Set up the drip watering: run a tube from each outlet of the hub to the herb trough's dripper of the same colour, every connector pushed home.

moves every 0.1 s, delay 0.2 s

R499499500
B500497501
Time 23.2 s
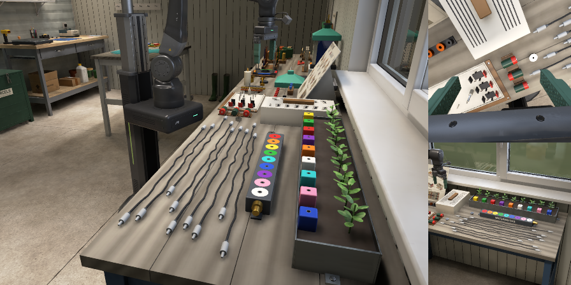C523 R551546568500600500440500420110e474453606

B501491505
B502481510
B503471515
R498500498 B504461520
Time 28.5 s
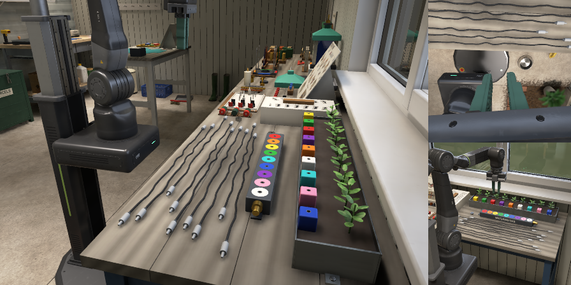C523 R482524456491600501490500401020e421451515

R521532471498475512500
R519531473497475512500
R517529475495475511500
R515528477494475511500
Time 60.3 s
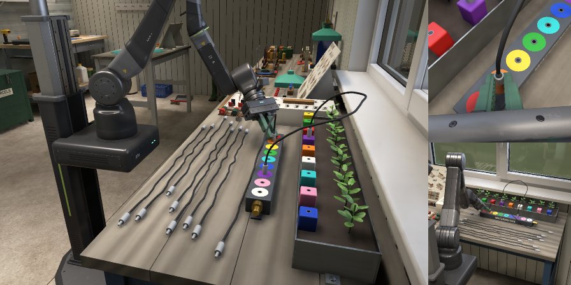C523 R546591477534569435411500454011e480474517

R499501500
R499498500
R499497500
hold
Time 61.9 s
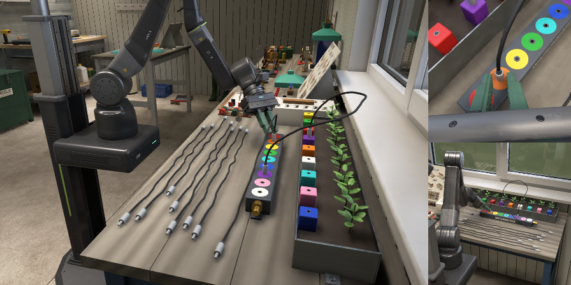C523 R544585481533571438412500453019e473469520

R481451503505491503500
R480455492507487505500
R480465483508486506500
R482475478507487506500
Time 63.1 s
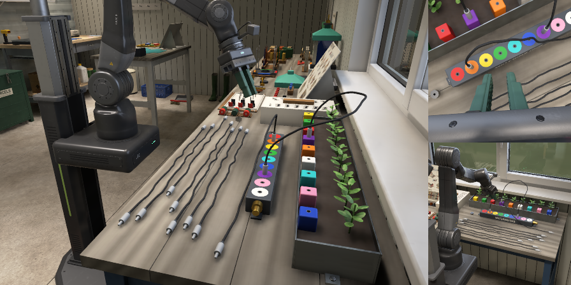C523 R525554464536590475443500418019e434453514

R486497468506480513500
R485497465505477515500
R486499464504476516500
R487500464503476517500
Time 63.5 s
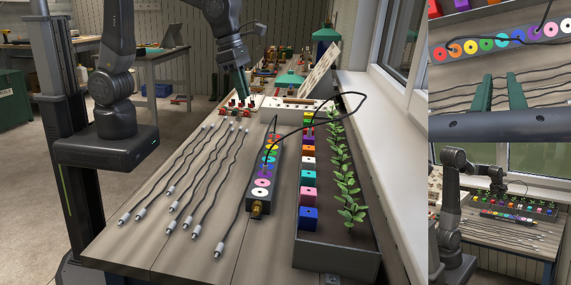C523 R519553451524597492469500405019e440455507

R488502465501475517500
R488503465500475517500
R489504465498476517500
R490505464496476517500
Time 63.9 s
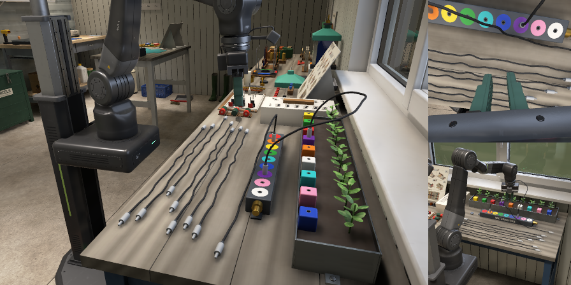C523 R514553436501600500505500400019e451460495

R491506465495476517500
R492508464494476516500
R493509463492476515500
R494511462491475514500
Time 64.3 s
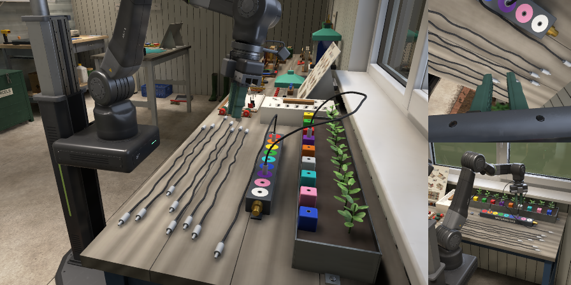C523 R510556420477597491539500408019e461468487

R495513461489475514500
R495517458488476513500
R496521456487476512500
R496527455486476510500
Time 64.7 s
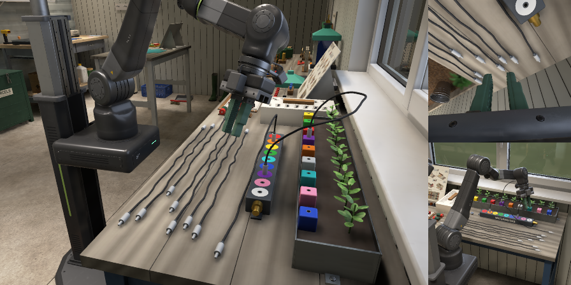C523 R508562403465588467569500428019e468474481

R496534456486477508500
R496538461488481506500
R496538470491485504500
R497535480494490502500
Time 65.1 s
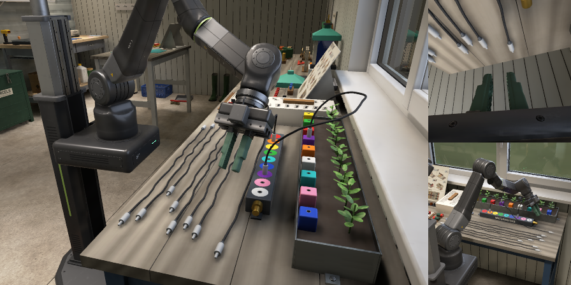C523 R506576384468575442588501453019e472481473

R497530487496495500500
R498521493498498499500
R498509498
hold
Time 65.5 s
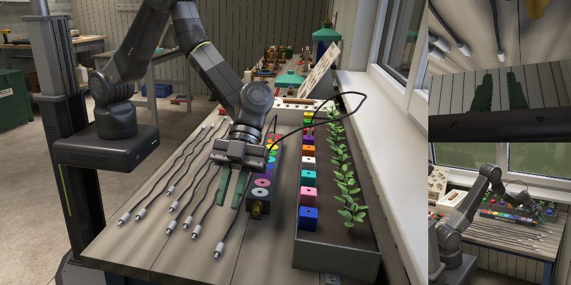C523 R505589377472571435592500461019e474488466

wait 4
R500499502
hold
R499499502
hold
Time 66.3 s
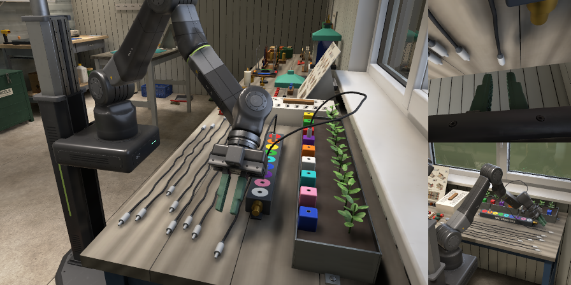C523 R505589377473571435592500462019e474488466

hold
R498502496500499500500
R496507490500498500500
R495513485500496500500
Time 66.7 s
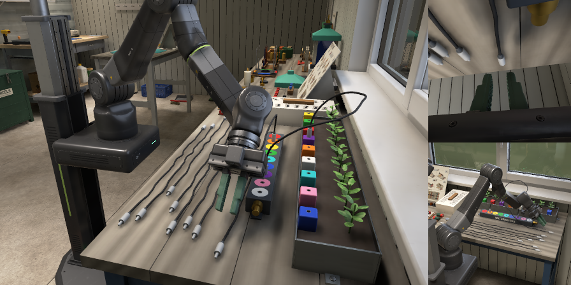C523 R504589377473571435592500462019e474488466

R494515484500495500500
R495516486
R495516488
R497515491500499500500
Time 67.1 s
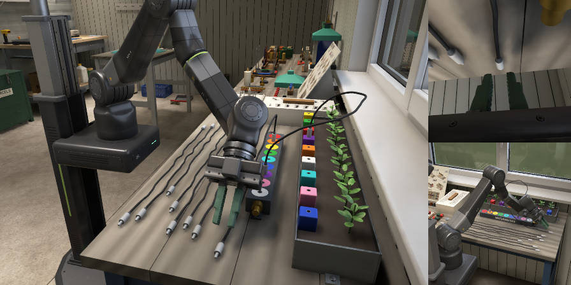C523 R502595371476571434594500467019e474492460

R498511493
R498508497
R499504500
R499501502
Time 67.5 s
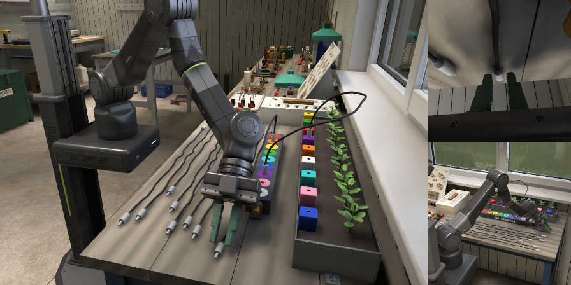C523 R501601367477571433595500468019e474497457

hold
R499499501
R500499501499500500481
hold
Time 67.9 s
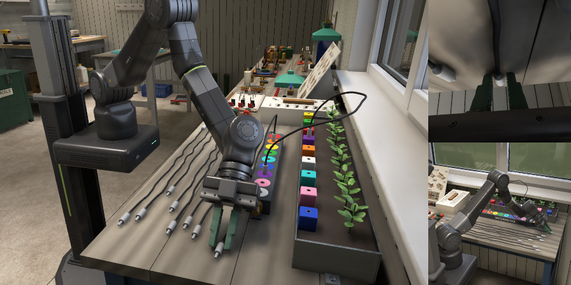C523 R501602367477571433595500468019e474497456

R499499501
hold
hold
hold
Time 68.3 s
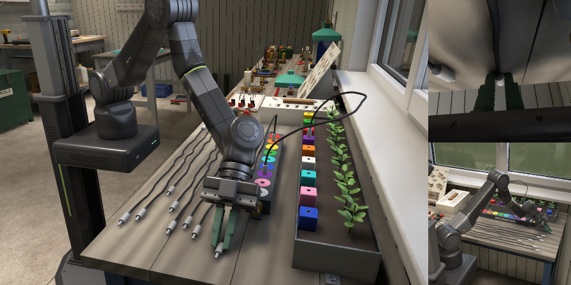C523 R501602367477570433595500468012e474497456

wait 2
R500487504
R502473507
R504458511502501499500
R505451514504503498500
R507444519507505497500
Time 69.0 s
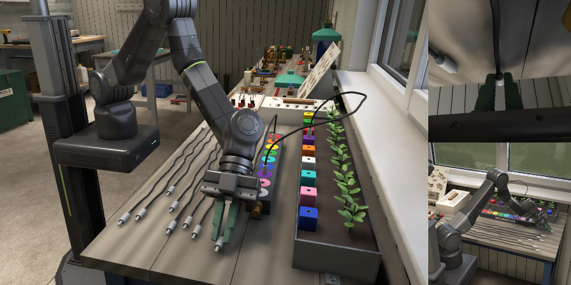C523 R502595368477571433595500468012e472491461

R510442523511506497500
R512440525514508495500
R514441527515509494500
R516442529517511492500
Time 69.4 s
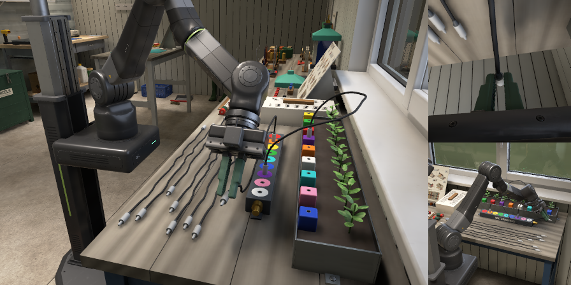C523 R506572376476579444592500461012e468480471

R518443531518512491500
R520445533519512489500
R522447535520513487500
R525450537520514486500
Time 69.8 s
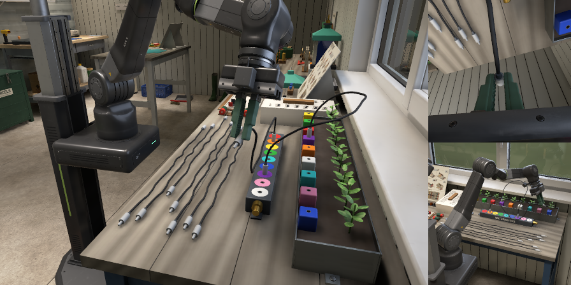C523 R513548388481593468585500447012e466476476

R528454539520514485500
R531461542519514483500
R534468543519515482500
R537477544518515482500
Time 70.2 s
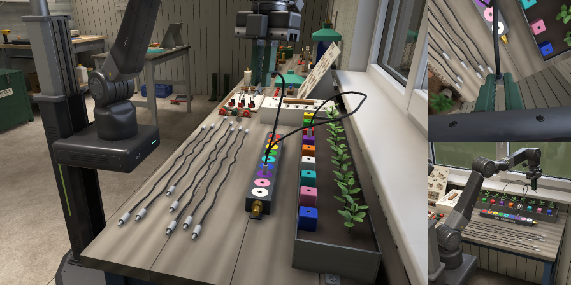C523 R525528404499600498573499432012e466475476

R540487544516514481500
R542500544514514481500
R541512542513513481500
R537528536512512482500
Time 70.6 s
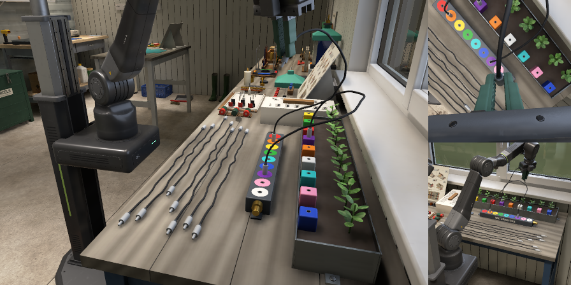C523 R542520421527595518558499418012e463471481

R532541530510512483500
R524553521508511485500
R516560513506509486500
R509562507505507489500
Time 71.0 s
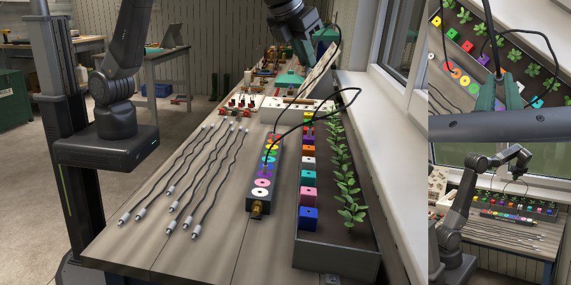C523 R557533436553581525543500410012e460468485

R504561504503505493500
R502555502501503497500
R501546501
R499536501
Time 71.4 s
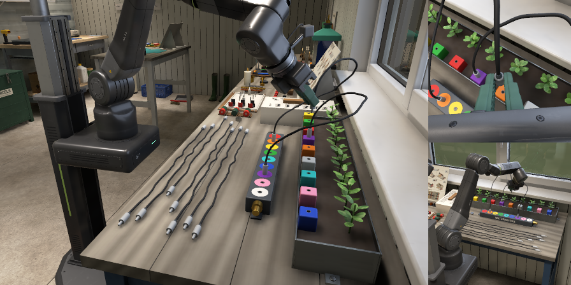C523 R561558438566571525535500406012e465472481

R499527501
R499515501
hold
hold
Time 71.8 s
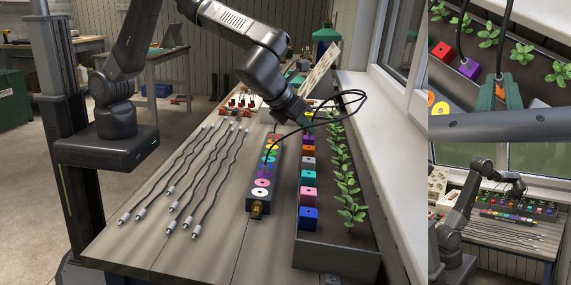C523 R562572438566571524535500406012e469476478

hold
hold
R499502501
R499505501
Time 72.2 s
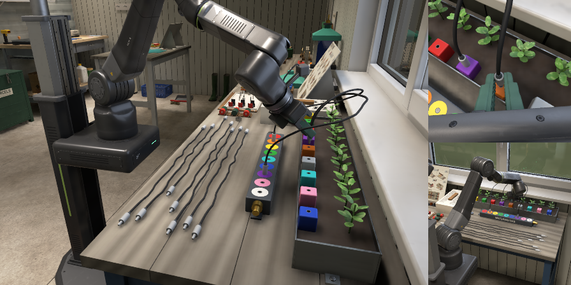C523 R562573438566571524535500406012e469476478

R499506501
R499506501
R499508501
R499510501
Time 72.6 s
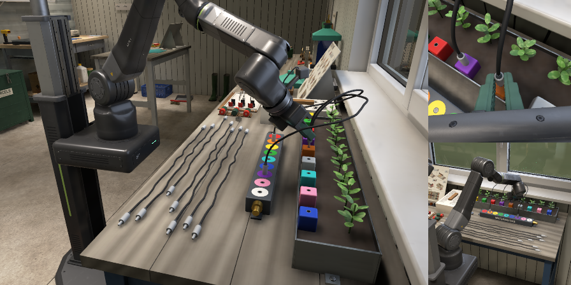C523 R562575438566571524535500406012e469477477

R499513501
R499517501
R499519501
R500523501500500503500
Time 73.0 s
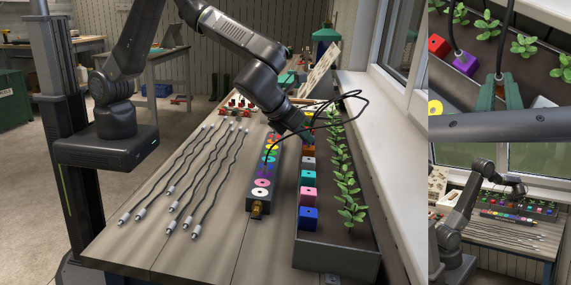C523 R562577438568569524535499406012e470478476

R500523502
R500520502
R500510502
R500504502
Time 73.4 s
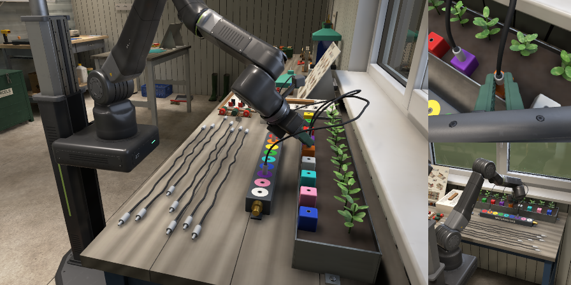C523 R562579438569568525534499406012e471479475

R500499502
R499496502
R499495502
hold
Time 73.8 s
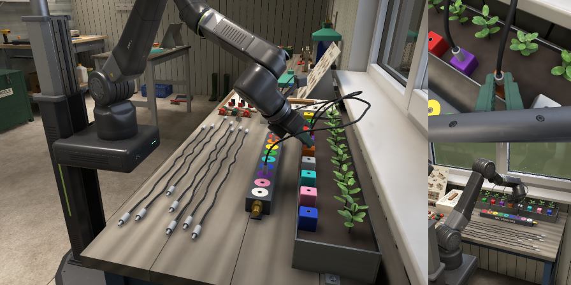C523 R562579438567571524535500406012e470479476

hold
R499495502500500499510
R499495502500500499508
hold
hold
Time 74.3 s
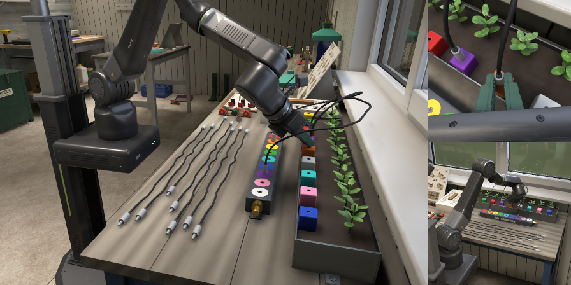C523 R562579438566571524534500406012e470478477

hold
R499500500
R495495499
R488485496
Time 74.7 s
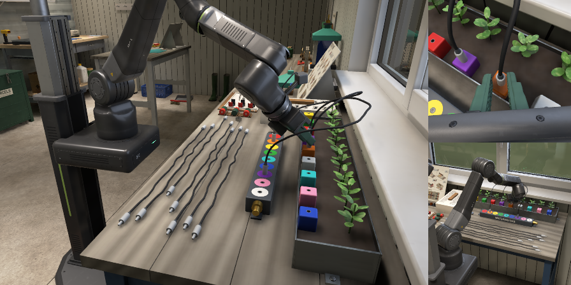C523 R562578439567571524534500406020e470478477

R480473493500499501500
R474463492499498503500
R471456491497496507500
R468452491494492513500
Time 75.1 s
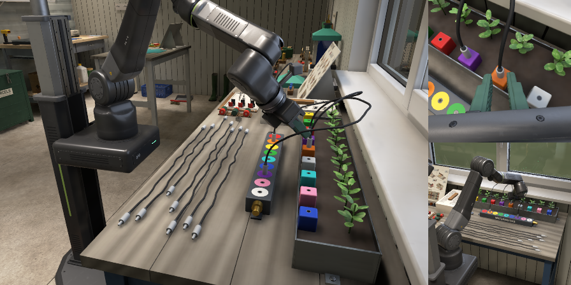C523 R554568436565572525536500407020e463472479

R463455489491488518500
R458462488488486521500
R455472488486485523500
R454482488485485523500
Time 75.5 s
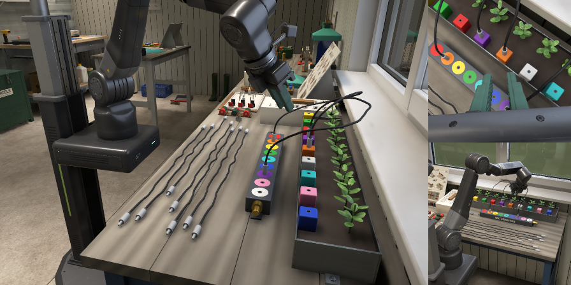C523 R539549431543587524550499413020e456466484

R455491488484484522500
R455498487482484520500
R455505486481484519500
R456510484480484518500
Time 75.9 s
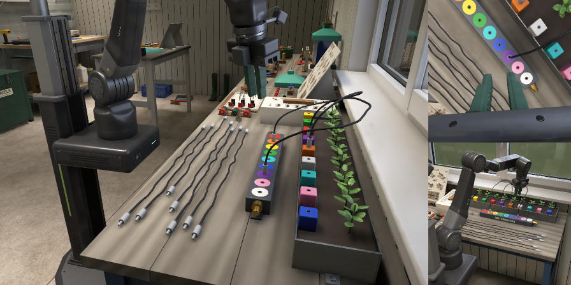C523 R520545426509599508568500426020e454464488

R459516481479484518500
R462523477478485517500
R465532474477485515500
R469540472476484513500
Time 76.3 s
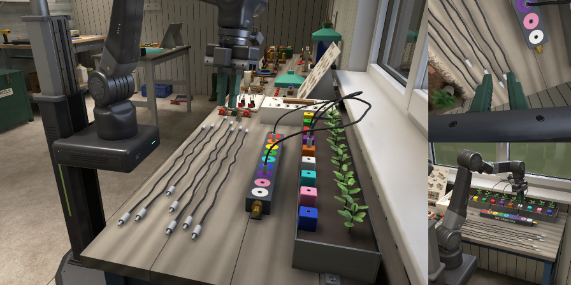C523 R502551418485596478582500443020e451461492

R475546473477485511500
R482550475479486509500
R488550480483488507500
R492546485487491505500
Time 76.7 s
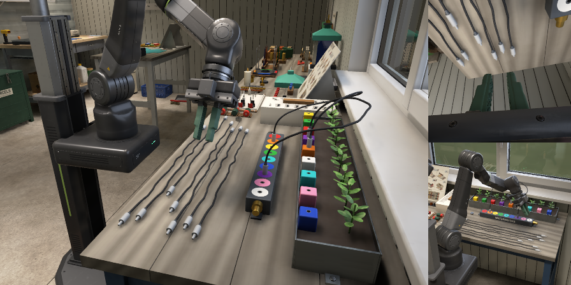C523 R491569406477581445592500461020e455464488

R495540489491494503500
R496533492495496501500
R497522495
R498510498
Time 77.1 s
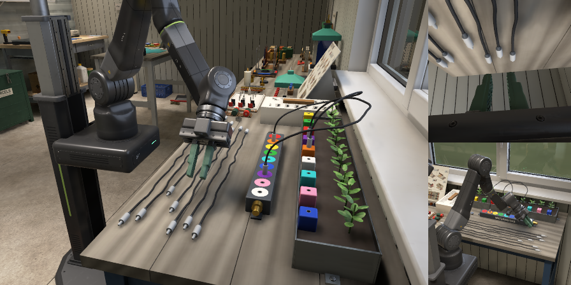C523 R489586400479571433596500470020e463472478

R499502501
hold
hold
R498503495
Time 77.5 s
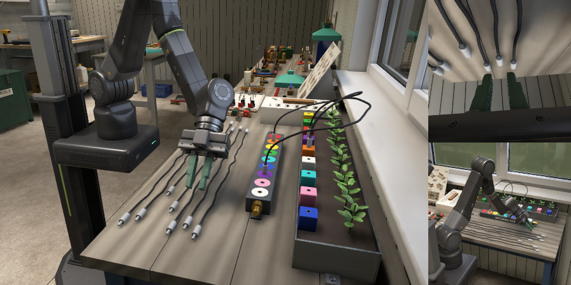C523 R488589400479571432596500471020e463474476

R496507488
R494512483500499500500
R493515482
R494516483
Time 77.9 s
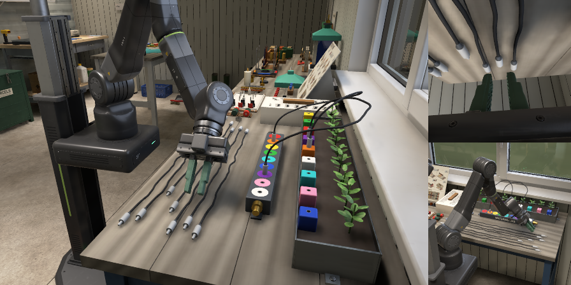C523 R487592395480571432596500471020e464476472

R495516486
R496515490
R497512493
R498508497
